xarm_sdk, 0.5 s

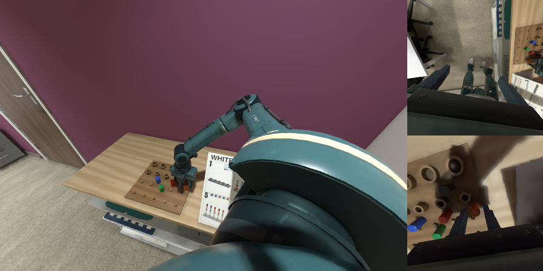R 397 -328 43, 0 0 -100, -94 -35 0, 36. L 393 140 443, 0 0 -100, 0 -100 0, 110. Base. Head -52 36. Camera 83 -69 629, 50 -64 -59, -79 -62 0
right.set_servo_cartesian([396.7, -328.0, 42.9, -179.9, -0.1, -69.8])
right.set_gripper_position(278)
left.set_servo_cartesian([392.8, 139.7, 442.9, 180.0, -0.1, 0.1])
left.set_gripper_position(850)
base.move(0.0, 0.0, 0.0)
head.move(-52.0, 36.0)

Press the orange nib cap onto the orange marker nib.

right.set_servo_cartesian([397.1, -328.5, 30.4, -179.8, -0.2, -69.8])
left.set_servo_cartesian([392.8, 139.8, 442.9, 180.0, -0.1, 0.1])
base.move(0.0, 0.1, 0.0)
